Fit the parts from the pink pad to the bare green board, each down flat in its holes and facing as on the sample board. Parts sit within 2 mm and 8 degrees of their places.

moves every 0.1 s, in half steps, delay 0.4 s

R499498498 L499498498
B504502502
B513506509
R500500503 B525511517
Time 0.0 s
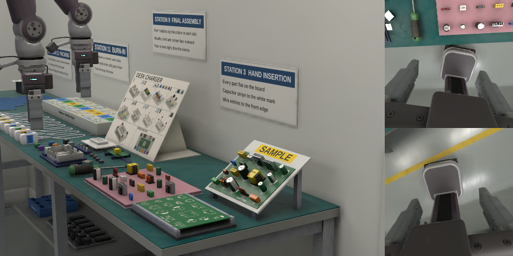C512 R403574633500600500529500404094e382453619 L420569716501600500529500404094e372462702

B536516525
B546521531
B552524534
B555526536
R497498500 B554525537
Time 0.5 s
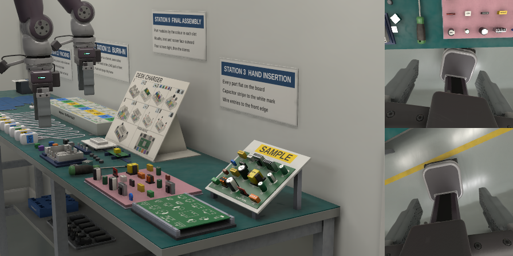C512 R408574641501600501532501405094e387453624 L422568724501600501533500405094e375463707

B550523535
B543520530
B535516524
B524511517
B512506508
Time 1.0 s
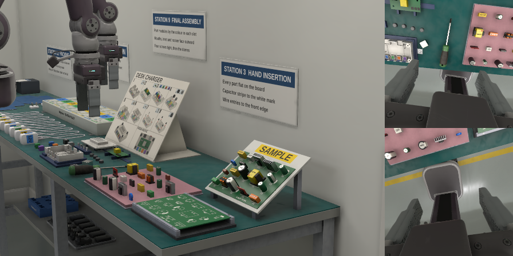C512 R431575677500600500545500411094e409453655 L433569761501600500545500411094e387463735

hold
hold
hold
hold
hold
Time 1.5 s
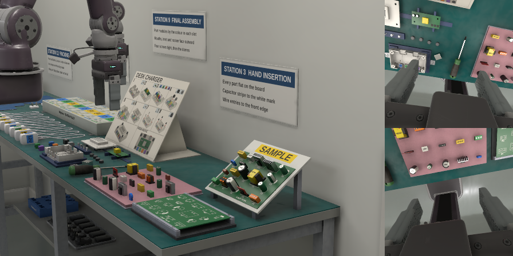C512 R439575695500600500550500414094e421452674 L435569779501600500551499414094e392462753

hold
L497498500
hold
hold
hold
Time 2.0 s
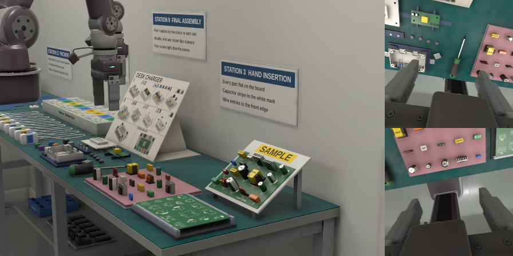C512 R439575694500600500550500414094e421453674 L435569778501600500551500414094e392463753

R500504500 L500504500
R500516500e501518502 L500516500e501518502
R499528498e499532498 L499528498e500532500
R498540497e500542500 L498540497e500542500
R498550497e507548507 L498548497e504548502
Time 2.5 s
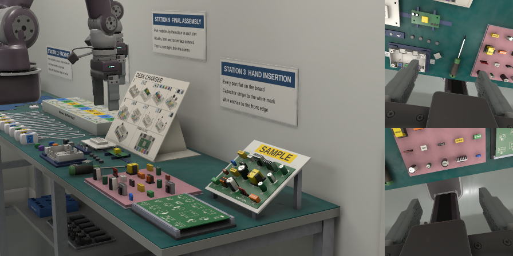C512 R439575694500600501550500414094e421453674 L435569778501600500551500414094e392462753

R499550498e506548505 L499550498e505548504
R500542500e501544502 L500542500e501544502
R497538500e499540498 L497538500e500542500
R496540498e500542500 L496538498e500542500
R499538498e500540500 L499538498e500542500
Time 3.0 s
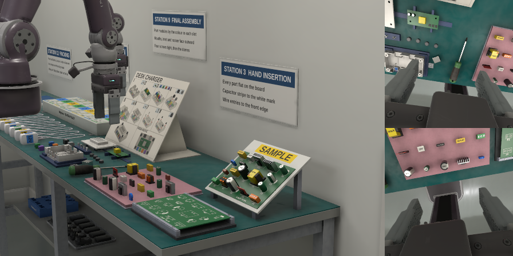C512 R439585693500600500550500414094e422462675 L435580777501600500551500414094e393471753

R499538498e500540500 L499538498e500542500
R499540498e500542500 L499538498e500542500
R499540498e500544500 L499540498e501542502
R499536498e499538498 L499536498e500540500
R499524498e493530493 L499524498e496534498
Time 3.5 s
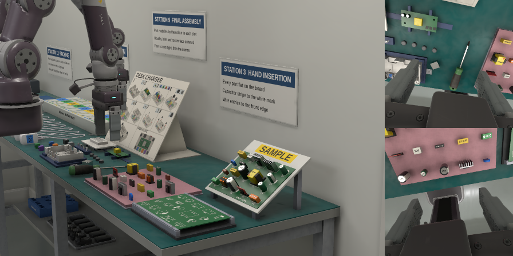C512 R439597694500600500550500414094e422473675 L435591778501600500551500414094e393483753

R499510498 L499510498
hold
hold
hold
hold
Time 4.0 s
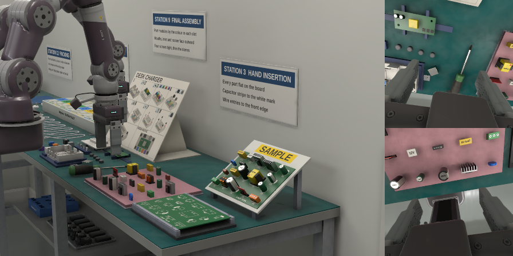C512 R439606694500600500550500414094e421484675 L435601778501600500551500414094e392494753

R501500512500516500500 L490498503
R506502525500534500460 L480498507
R510504542500552500460 L468498511
R517512557500568500460 L456500517
R521528574502582499469 L446500524
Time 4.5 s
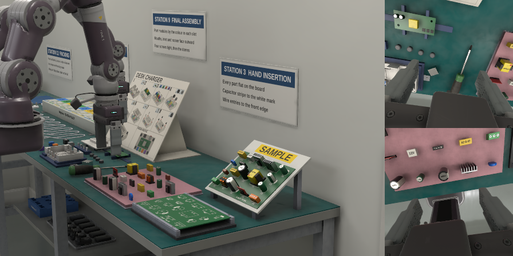C512 R439606694500600500549500413094e421484674 L435600778501600500551500414094e392494753

R522546578502590499500 L438498527
R517562564502594499500 L434498528
R510570542502594499500 L435498527
R506564523503586498500 L440498523
R503552508503576498500 L450498519
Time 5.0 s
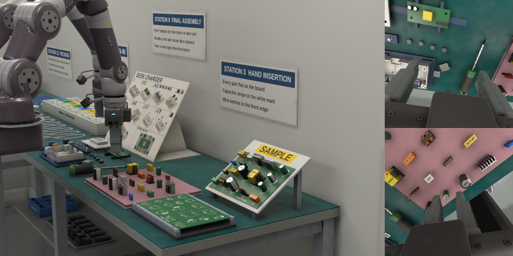C512 R443611709500600500490500401025e423490683 L424600783501600500551500414094e387491755

R501536502502560499500 L465498513
R500522500502542499500 L477498506
R499510498502522499500 L490498503
hold
hold
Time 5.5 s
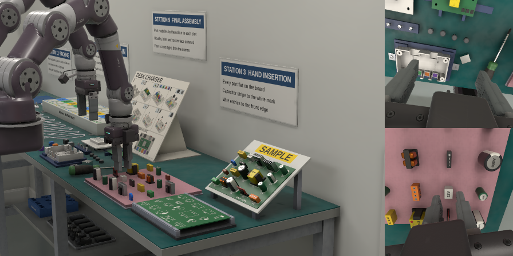C512 R446627718500600500422500438025e429505694 L409600790501600500551500414094e379488759

hold
hold
hold
R499498496 L499496496
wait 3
R500510500
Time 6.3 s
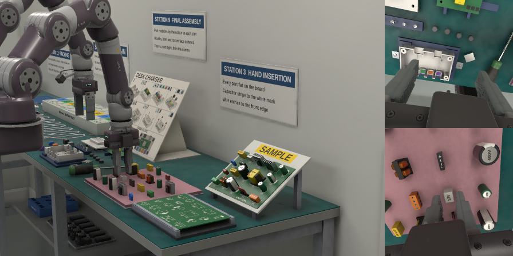C512 R446629718501600501414501450025e429508696 L407600791501600500551500414094e377488760

R500520500
R499522498
R499516498
R499508498
hold
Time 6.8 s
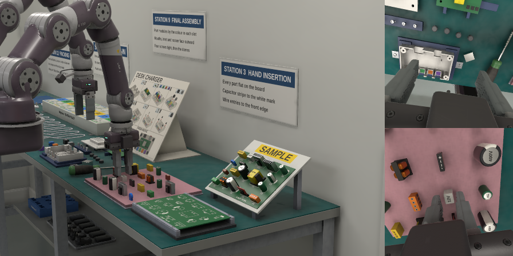C512 R446631718501600501414501449025e430509696 L407600791501600500551500414094e377487760

hold
hold
R500498497501500502485
hold
hold
R499498498
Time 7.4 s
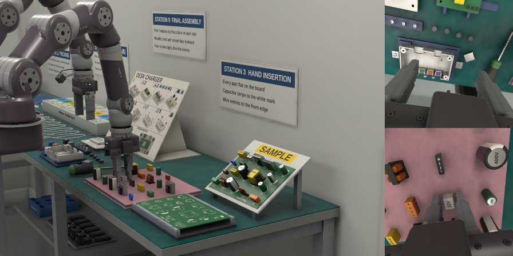C512 R446634718501600501414501449025e431512697 L407600791501600500551500414094e377487760

R499492498500500500495
R499480498
R504466492
R515454479
R532456459
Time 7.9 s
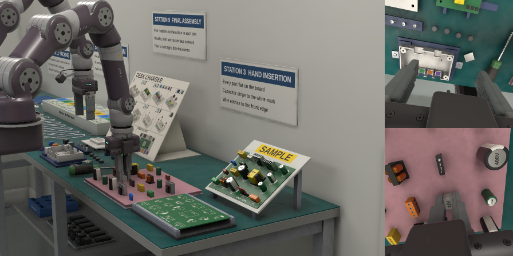C512 R446634718500600501414500449014e431512697 L407600791501600500551500414094e377488760

R553468437
R564484422
R568494416
R570498415
R571500417
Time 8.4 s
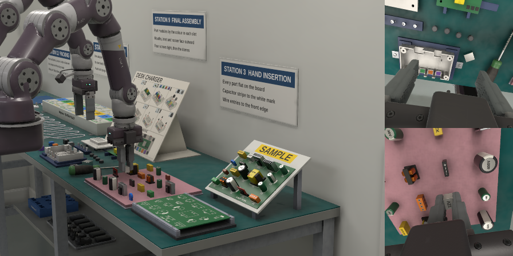C512 R450625714500600502414501449014e432504691 L407600791501600500551500414094e377488760

R571500417
R571500417
R570500415
R571500417
R569502421
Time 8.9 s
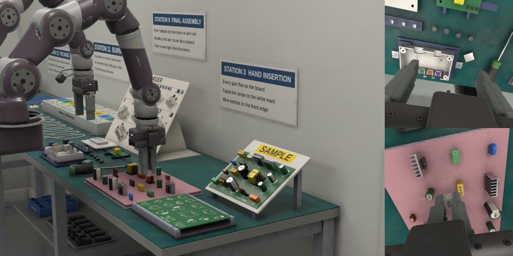C512 R468623693499600502414500449014e444503675 L407600791501600500551500414094e377488760

R562504428
R552508438 L497498500
R539512452
R527514468
R511516485
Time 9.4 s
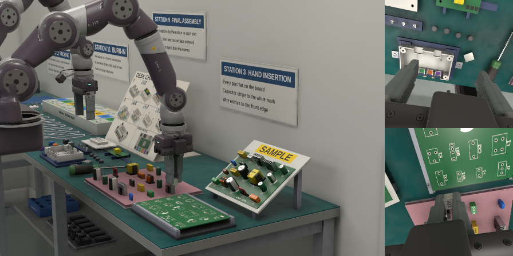C512 R488623671500600502414500449014e453506659 L407600790501600500551500414094e377487760

R504512495
R500504500499500498500
hold
hold
hold
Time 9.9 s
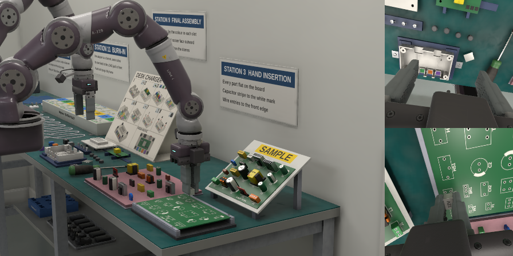C512 R497627659500600501414500449014e459512652 L407600790501600501551500414094e377487760

hold
hold
R497498500
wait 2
R498498501
R498500504
R496502505
R497506502
R497508500
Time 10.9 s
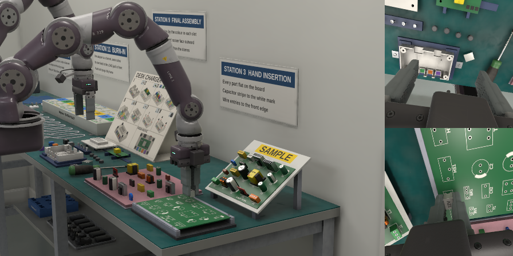C512 R498627659500600501414501449014e459512652 L407600790501600501551500414094e377487760

R497508500
R498508501
R500508500
R497508500
hold
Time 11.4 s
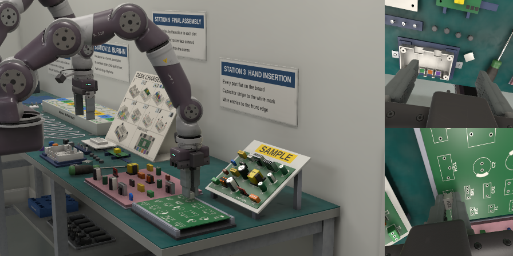C512 R497629660500600501414500449014e459514653 L407600791501600500551500414094e377487760

hold
R497498500
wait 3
R497498500500500500510
R497498500500500500508
R500498500
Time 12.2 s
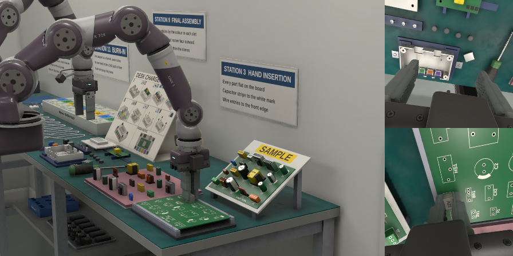C512 R497631660500600501414501449014e460515653 L407600790501600501551500414094e377487760

hold
hold
hold
R496486501
R495474506500500500497
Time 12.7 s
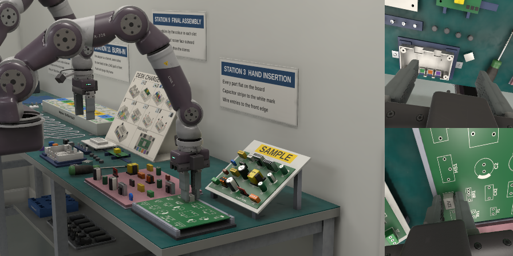C512 R497631660500600500414501449022e460515653 L407600791501600501551500414094e377487760

R489468530
R481472556
R474480583
R469488604
R468494612
R468498612
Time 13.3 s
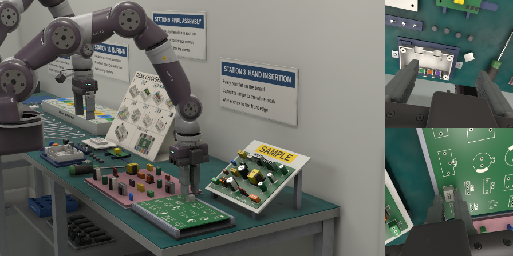C512 R496627663501600500414501449019e458512655 L407600790501600501551500414094e377487760

R466498611
R465498609
R467504601
R474508590
R480514571
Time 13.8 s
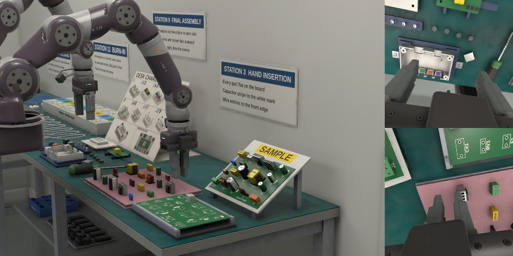C512 R488624691500600500414500449019e452510672 L407600791501600501551500414094e377487760

R483518552
R489520530
R497516512
R500508503
R500502500502500499500
